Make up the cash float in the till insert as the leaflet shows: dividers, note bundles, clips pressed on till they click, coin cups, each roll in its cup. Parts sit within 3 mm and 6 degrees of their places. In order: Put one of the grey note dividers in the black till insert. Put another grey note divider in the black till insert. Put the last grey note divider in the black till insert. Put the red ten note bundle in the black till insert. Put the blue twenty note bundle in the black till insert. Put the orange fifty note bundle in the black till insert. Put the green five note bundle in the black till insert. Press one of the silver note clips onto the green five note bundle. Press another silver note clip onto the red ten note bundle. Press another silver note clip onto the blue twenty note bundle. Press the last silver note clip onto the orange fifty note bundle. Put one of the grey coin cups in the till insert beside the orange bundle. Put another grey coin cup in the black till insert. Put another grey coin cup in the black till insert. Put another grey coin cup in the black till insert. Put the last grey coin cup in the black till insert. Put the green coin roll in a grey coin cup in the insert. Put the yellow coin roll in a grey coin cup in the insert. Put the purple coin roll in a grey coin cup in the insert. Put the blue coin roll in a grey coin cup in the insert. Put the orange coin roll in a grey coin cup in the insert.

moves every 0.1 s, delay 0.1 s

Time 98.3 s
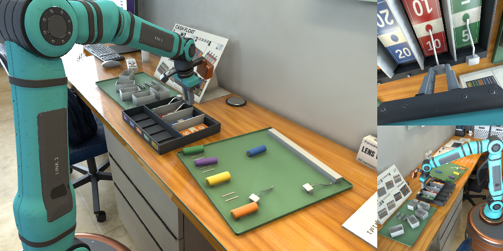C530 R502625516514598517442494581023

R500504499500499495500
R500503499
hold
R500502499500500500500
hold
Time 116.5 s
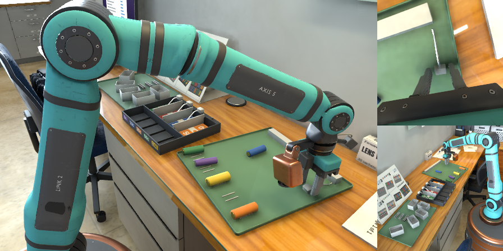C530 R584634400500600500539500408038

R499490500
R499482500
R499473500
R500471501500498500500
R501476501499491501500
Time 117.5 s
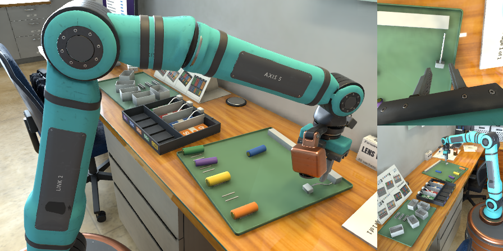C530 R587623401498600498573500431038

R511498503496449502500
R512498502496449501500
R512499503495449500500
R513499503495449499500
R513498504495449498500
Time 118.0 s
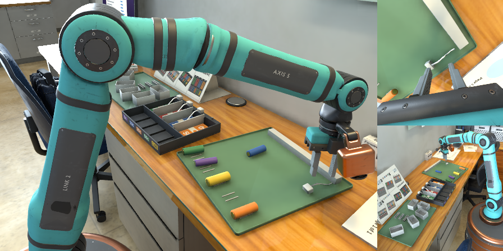C530 R593623402500599489600500504038

R514498503496449498500
R513498503496449497500
R514498504496449496500
R514498505497450496500
R514498505498450495500
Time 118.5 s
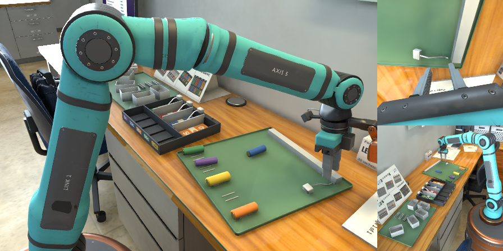C530 R600623404513598488566500575038

R513499505498450495500
R512498506499450495500
R511498506500455495500
R510498505501461496500
R507499504501473497500
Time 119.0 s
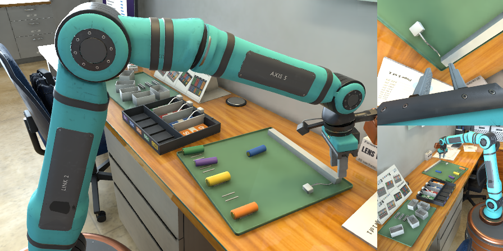C530 R606623407525597501497500600038

R504499502501483498500
R501499501500492499500
R499498500500497499500
hold
hold
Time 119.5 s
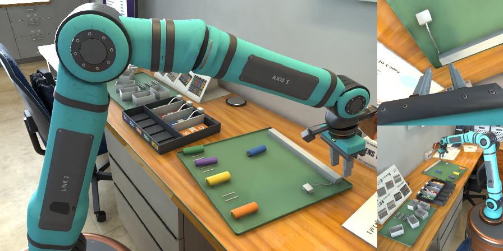C530 R607623407526596506476500597038

hold
R498499500500505501500
R497499499500511501500
R493499497500524502500
R490499495500536503500
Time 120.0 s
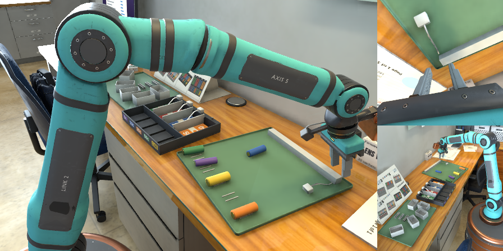C530 R607623407526597504484500599038

R487498494500545504500
R486499494501550505500
R485499495501552504500
R484499495502553504500
R483499495503553504500
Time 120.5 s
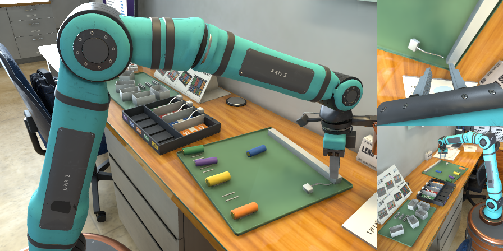C530 R601623404517598490553499585038

R483499495504553504500
R484499496504553503500
R484498497504553502500
R484498497504553501500
R485498497505553501500
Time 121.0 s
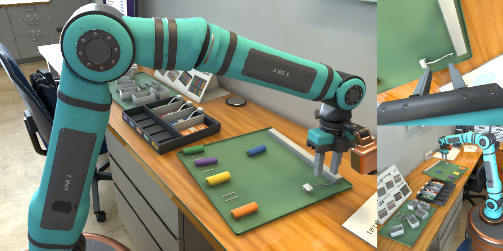C530 R594623403503599488598499517038

R486499497505553500500
R486499498505552499500
R486499498504552498500
R486499498504551498500
R488501497503547498500
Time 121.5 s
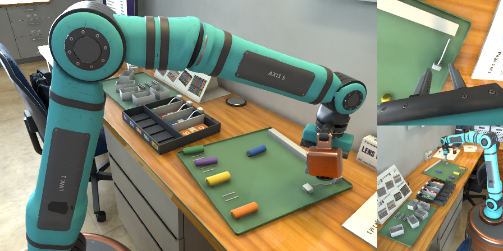C530 R588623401498600496579499439038

R490503498503541498500
R493507499502529498500
R495509499501518499500
R497508500500509499500
hold
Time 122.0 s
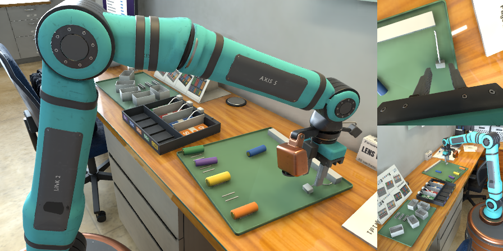C530 R585626400500600500540500408038

hold
R499498500
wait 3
R498503500
R498508499501499500500
R498514499
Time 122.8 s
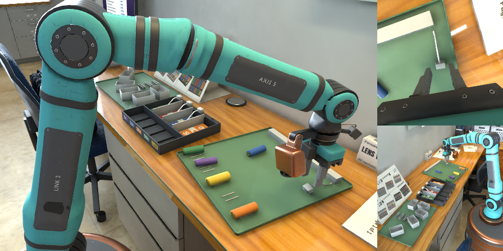C530 R585627400500600500538500408038

R499517500
R499515500
R499510500
hold
hold
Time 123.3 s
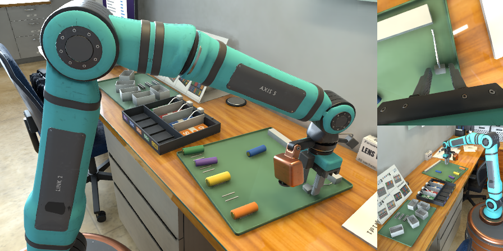C530 R585634400500600501539501408038

hold
R499491501
R499482501
R499473500
R499470500500498500500
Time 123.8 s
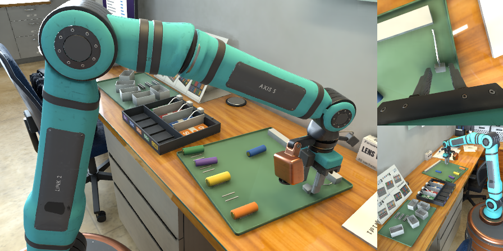C530 R585631400500600501539500408038

R501476501499491501500
R503486502499482502500
R507494502498469503500
R509498502498459503500
R511499502497453503500
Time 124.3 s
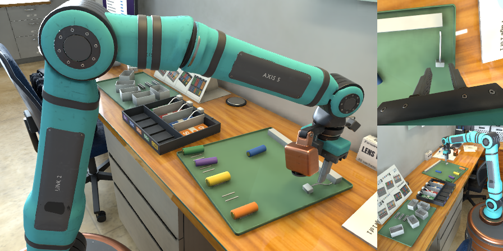C530 R586623401498600499562500421038

R511499502496450502500
R511498502495449502500
R512498503495449501500
R512499503495449500500
R513499503496449499500
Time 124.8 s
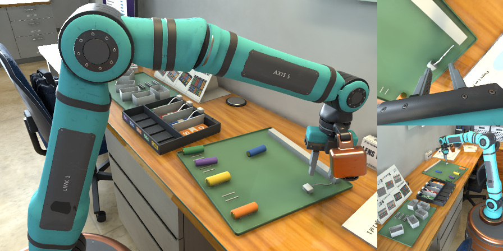C530 R592623402498599490599501488038

R513498503496449499500
R514498503496450498500
R514498503496450497500
R514498504496449496500
R513498505497449496500
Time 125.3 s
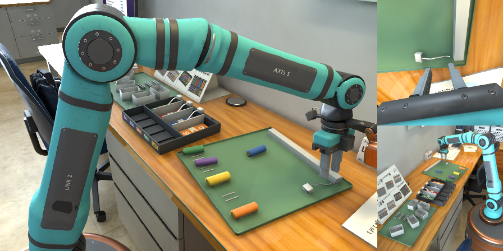C530 R598623403510599487578501563038

R513498505497449495500
R513498505498450495500
R513498506499451495500
R512499506500455495500
R510499505501462496500
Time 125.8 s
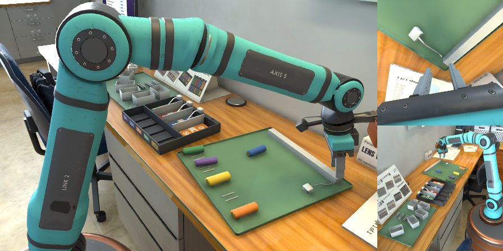C530 R605623406523597497510501599038

R506498504501473497500
R504498502501483498500
hold
hold
hold
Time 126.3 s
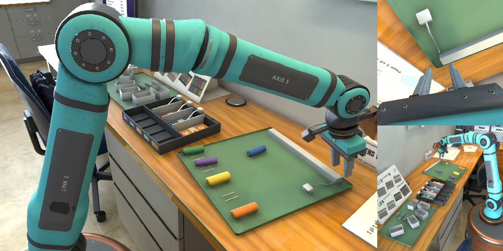C530 R608623407526596506477500597038

R498499500500500500500
hold
R499497500
R498491500500505500500
R496485499500511501500
R492485497500523502500
R489488495500535503500
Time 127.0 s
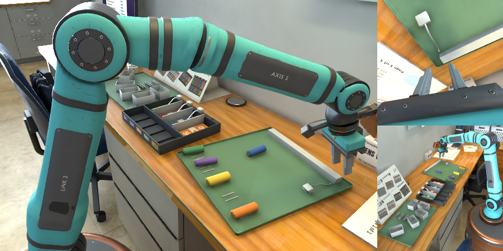C530 R607620407526596504485500599038

R486494494500545504500
R485497494501550504500
R484499495501552504500
R484499495502553504500
R483499495503553504500
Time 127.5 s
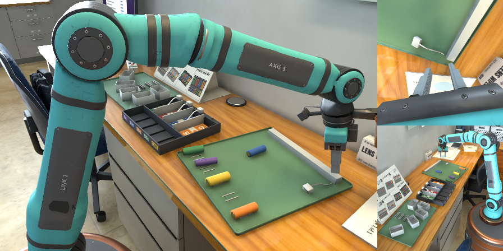C530 R601618404517598490554499584038

R483499496504553504500
R483499496504553503500
R483499497504553503500
R483499497504553502500
R484498497505552501500
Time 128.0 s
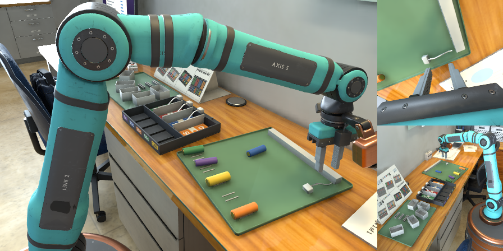C530 R594618402503599488599500517038

R485499498505552499500
R485499498505552499500
R485500498504552498500
R486501498504551498500
R487510497503547497500
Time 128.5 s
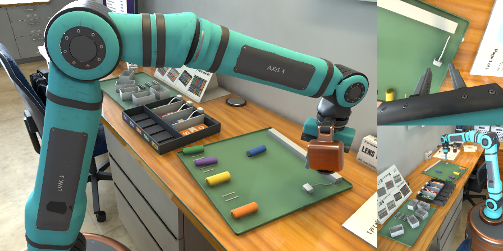C530 R587619401497600496580499439038

R490518498503541497500
R493521498502529498500
R495517499501518499500
R496510500500508500500
R498503501500503500500
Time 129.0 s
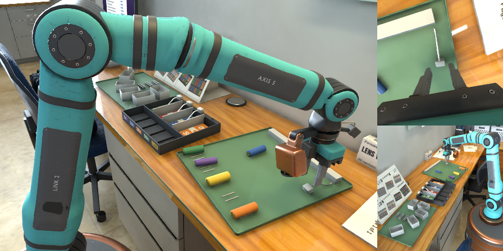C530 R584626400500600500540500408038

hold
hold
R499499500
R499500500
R500503500
R502508500500500499500
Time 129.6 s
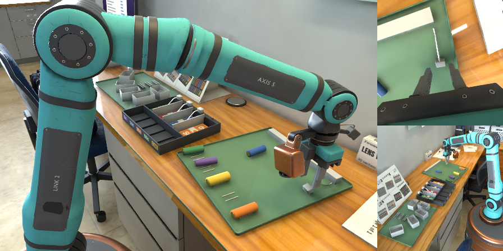C530 R584627400500600500539500408038

R502514500
R501517500
R499514500
R499509500
R499504500
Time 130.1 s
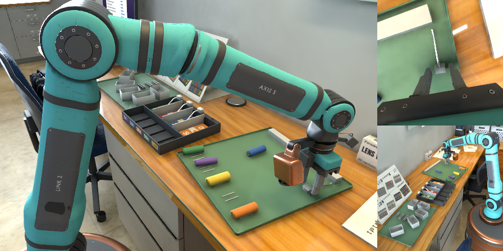C530 R585633400500600500539500408038

hold
hold
hold
R499494501
R499490501
R499483500
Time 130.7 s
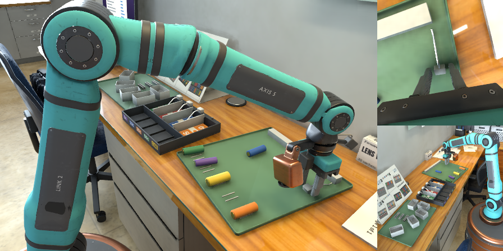C530 R585634400500600500539500408038

R499481500
R499482500
R499487500
hold
hold
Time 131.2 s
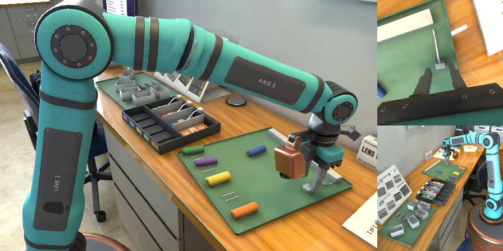C530 R585627400500600500539500408038

hold
R499503501
R499508501
R499514500500501500500
R499517500
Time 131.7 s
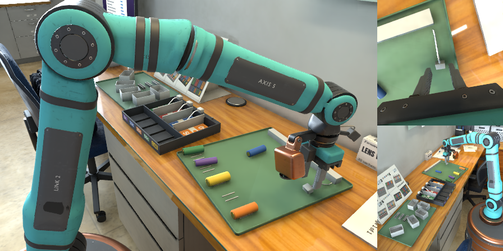C530 R585629400500600500539500408038

R499514500
R499509500
R499504500
hold
hold
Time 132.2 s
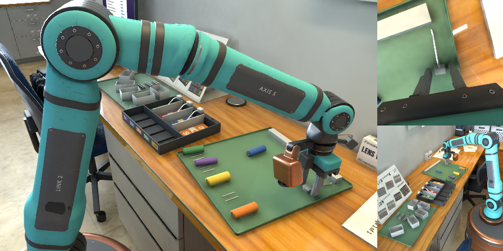C530 R585634400500600500538500408038

hold
R499498500500500500462
hold
hold
hold
hold
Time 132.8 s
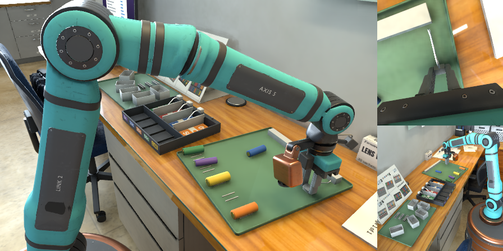C530 R585634400500600500538500408023

hold
R499498501
R499491501
R499481501500499500500
R497467502500497500500
R494458506500492500500
R487458516499482500500
R480466527498470501500
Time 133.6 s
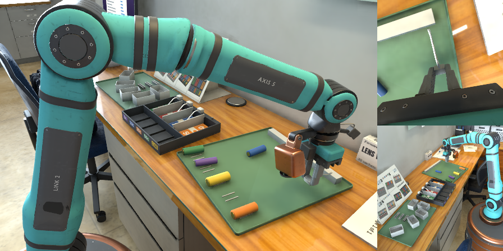C530 R584625401500600500542500409023

R474479536498460501500
R471490541498453501500
R468496543498450500500
R468498544497449499500
R468499545497450499500
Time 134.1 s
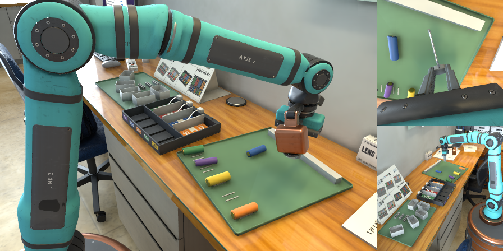C530 R573616416500600497586498449023

R468499545498450499500
R468499545498449499500
R468499545499449498500
R468498545499449498500
R469498545500450498500
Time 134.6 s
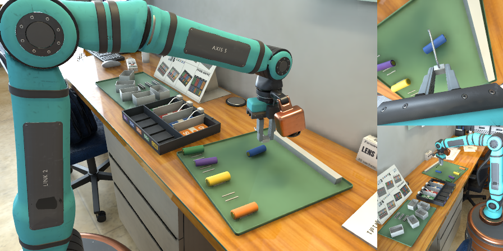C530 R559616436506600494596496527023

R469499545500449497500
R469499546501449497500
R468499546501449497500
R468499546501450498500
R468499546502450498500
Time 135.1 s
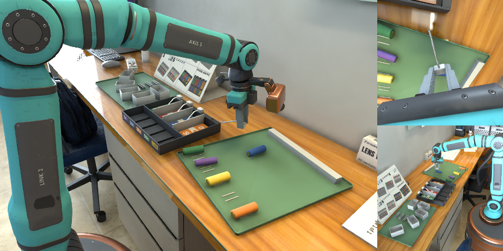C530 R545616457512599501548494588023

R468498546503450498500
R468498546503450498500
R469498544503452498500
R473499537503459499500
R478500529503468500500
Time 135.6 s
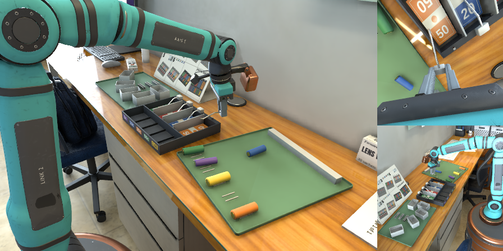C530 R530616478511599512472492596023

R486507518502480500500
R493514510502489500500
R498518503
R499515499
R499509498
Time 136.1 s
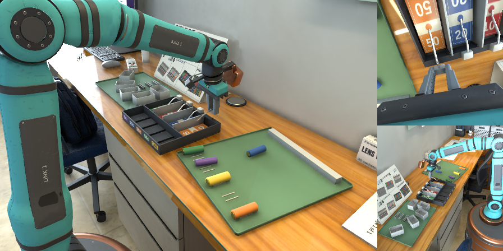C530 R524620486507598517443490581023

R500503499500500500500
hold
R500498499
hold
hold
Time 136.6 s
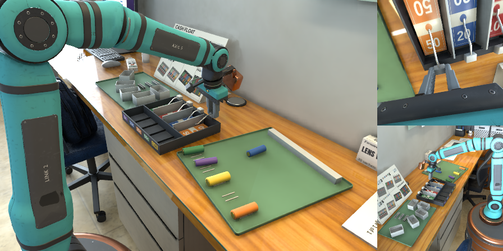C530 R524623486506598517443490581023

hold
R500499498
hold
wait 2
R500500499
R500501499
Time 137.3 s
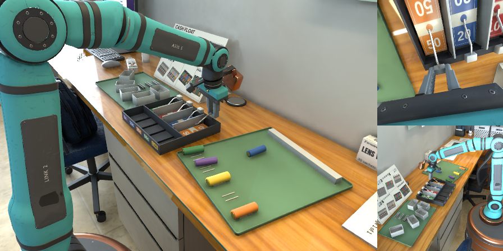C530 R524623486507598517443490581023

R500503499
R500503499
R499502499
R498500499
R497500500
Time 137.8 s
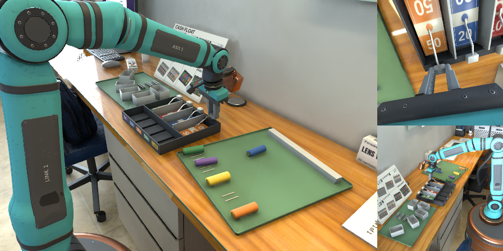C530 R525624486507598517443489581023

R497501499
R498501499500500497500
R499501499500500493500
R499501499499500489500
R499502499499500487500
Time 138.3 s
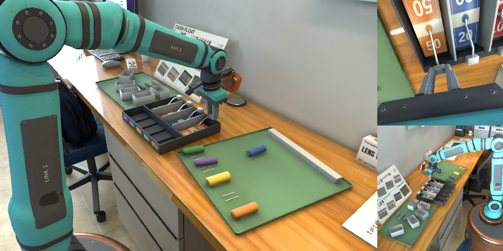C530 R524625486510598517442492581023

R500503499499500490500
R500504499
R500504499
hold
R500504499499500500500
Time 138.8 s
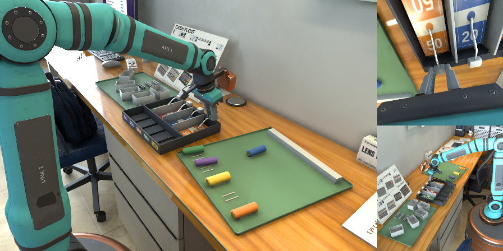C530 R524626486522596517442499581023

hold
hold
R500500499500500500500
R500498499
R500497499
hold
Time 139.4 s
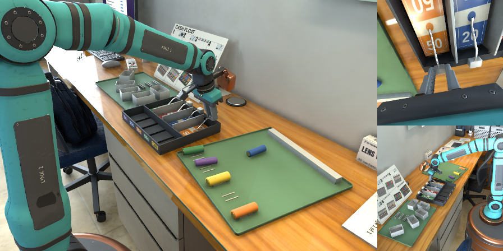C530 R524626486523596517442500581023

hold
R500497499500501500514
R500497499500500500509
hold
hold
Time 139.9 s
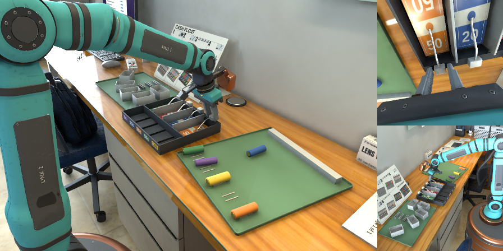C530 R524625486523596517442500581032

R499494499
R499487499
R495481505500500501500
R488479514499500502500
R477484528498500503500
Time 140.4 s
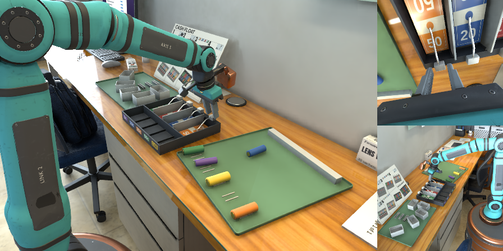C530 R524622486522596517442500581032

R466491542497500504500
R457496553497500505540
R452499559496500506540
R450499560496500506540
R449499561496500506538
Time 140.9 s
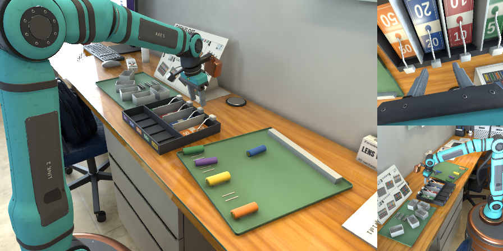C530 R509618505517598512442500581066

R449499561497499506500
R450499561497499507500
R450499561496500507500
R451499560496500507500
R453500557496500506500
